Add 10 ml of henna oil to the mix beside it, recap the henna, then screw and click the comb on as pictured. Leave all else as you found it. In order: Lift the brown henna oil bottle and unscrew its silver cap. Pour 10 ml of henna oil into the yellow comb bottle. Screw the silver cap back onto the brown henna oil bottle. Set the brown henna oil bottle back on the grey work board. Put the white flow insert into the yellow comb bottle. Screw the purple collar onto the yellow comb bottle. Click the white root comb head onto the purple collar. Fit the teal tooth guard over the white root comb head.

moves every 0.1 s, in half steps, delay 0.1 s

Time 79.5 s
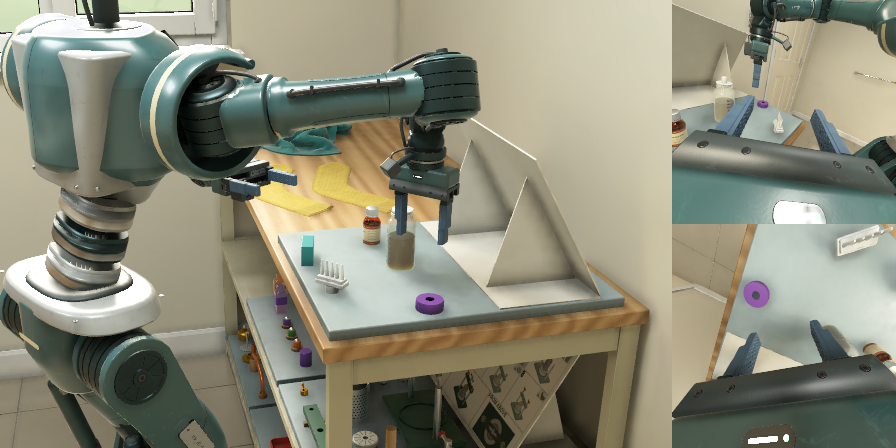C521 R537644599500600500413500549072e535564528 L472631632570493429429500430080e367606690

R511544455500410500500e496530456
R509548456498412501500e496536465
R508550465499424503500
R506548478501440502500
R502532487500466500500
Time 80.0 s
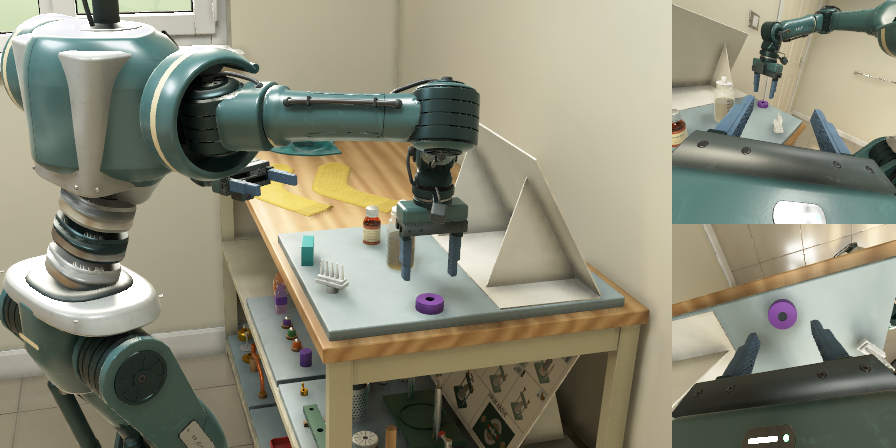C521 R539655587500600500403500477072e534571519 L472631632570493429429500430080e367606690

hold
R500500500
hold
R500504500
R500520500
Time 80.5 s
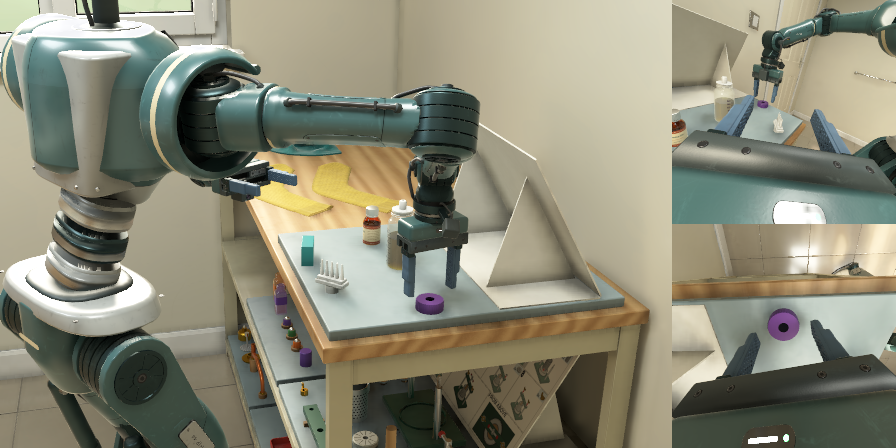C521 R540660585500600500410500457072e533572518 L472631632570493429429500430080e367606690

R502536499
R502536499
R500528500
R500516500
hold
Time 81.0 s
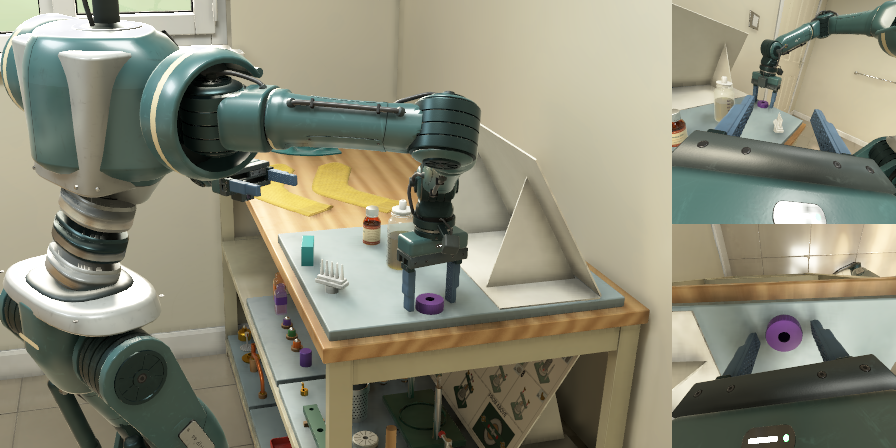C521 R540668585500600500410500457072e534575521 L472631632570493429429500430080e367606690

hold
R500498500500500500471
hold
hold
hold
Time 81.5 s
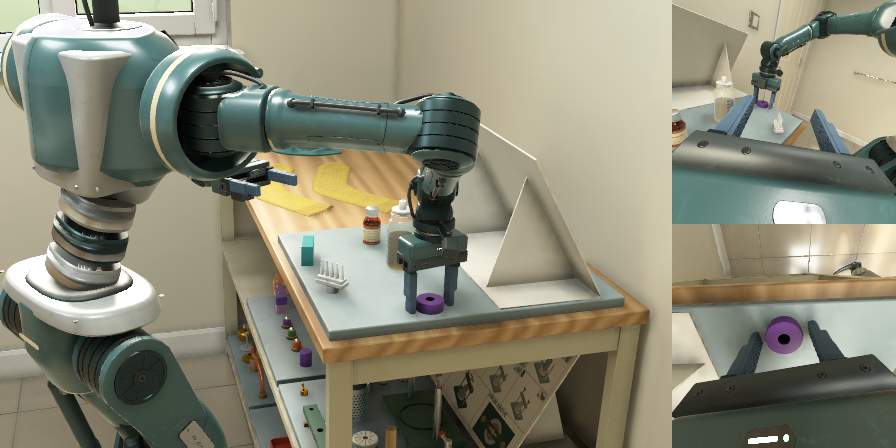C521 R540668585500600500410500457060e534575521 L472631632570493429429500430080e367606690

hold
hold
hold
hold
R499474503500482500500 L529512502502490503500
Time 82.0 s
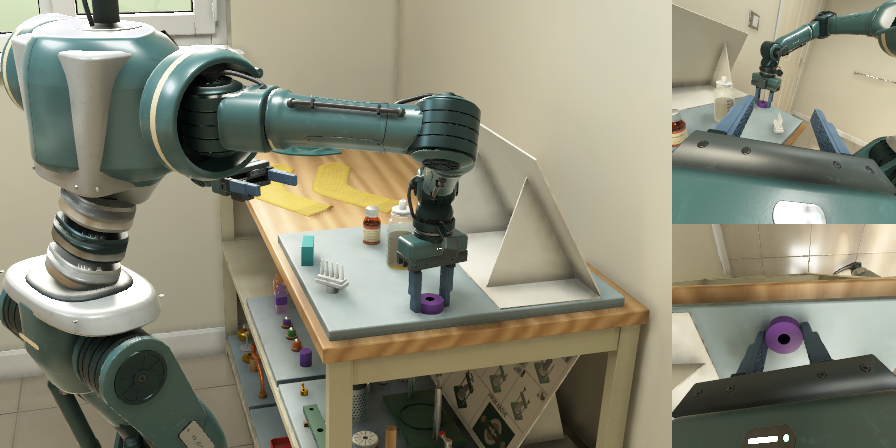C521 R540668585500600500410500457047e534575521 L472631632570493429429500430080e367606690

R500448507500462500500 L561526506504480507500
R497438518500442500500e499472503 L585534506504474511500
R494440529499426503500 L596536507506468515500
R493446539499418503500 L598538506508466514500
R491448544500416500500 L600538505508464514500
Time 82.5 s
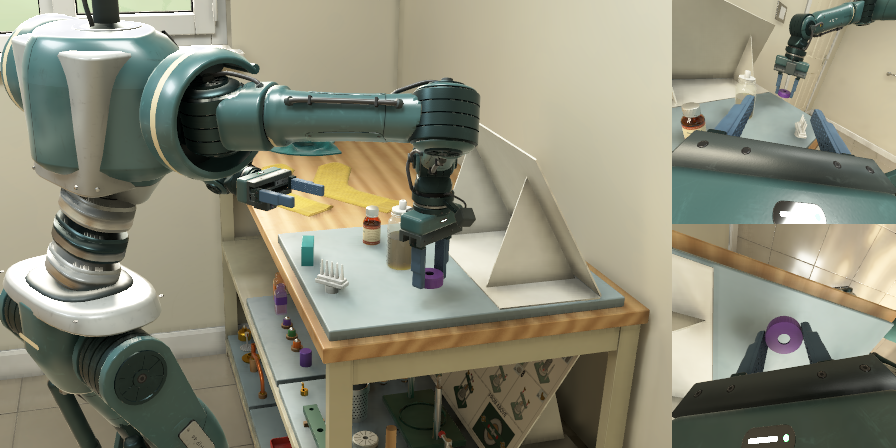C521 R539656589500600500435500424047e534570521 L489638633582501443443498418080e376614686

R490450550500416500500 L600534502508464514500
R488452551498416501500 L598530498507466512500
R491456552499416503500e503480545 L585524495506474510500
R489458553501418502500e501480546 L563516493504482507500
R489460557501418502500e499480547 L536508495502490503500
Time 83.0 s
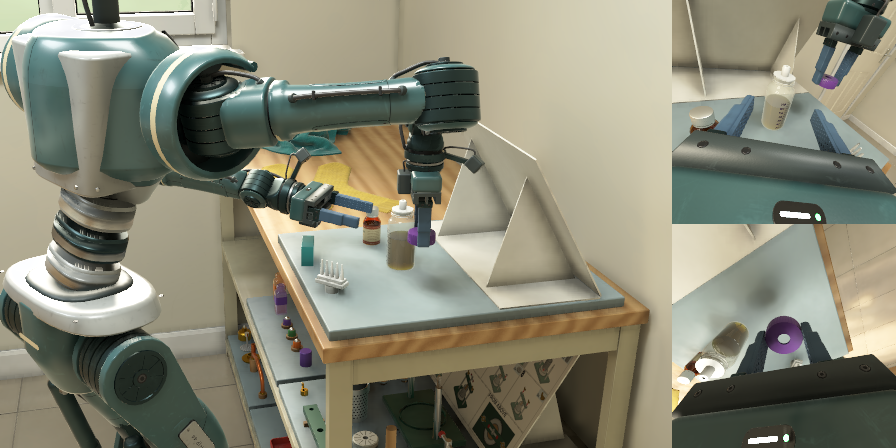C521 R536643602500600499509499400047e535565531 L515646633594514470470500405080e392630672

R488462555500418500500
R487464558500416500500
R487466561500416500500
R488472563501416502500
R488478560501418502500
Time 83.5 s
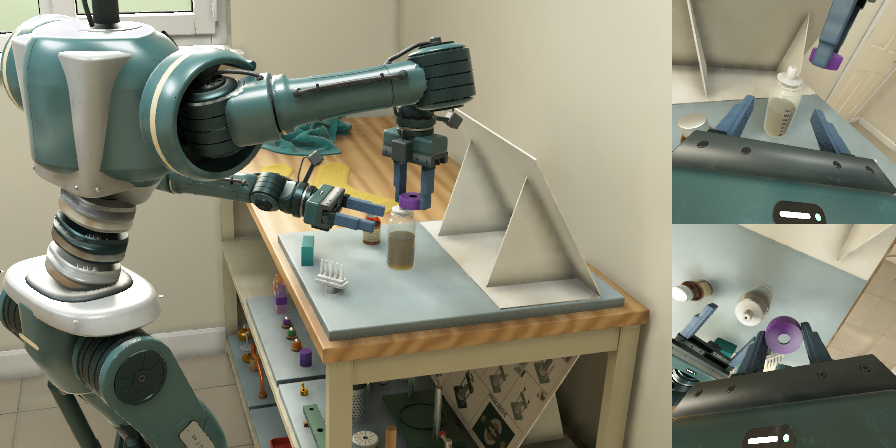C521 R533633616500600500572500430047e535562545 L520647632595515475474500403080e396633668

R490500550500432500500
R492518535500448500500e493504539
R497516518500470500500e496504521
R499504505
hold
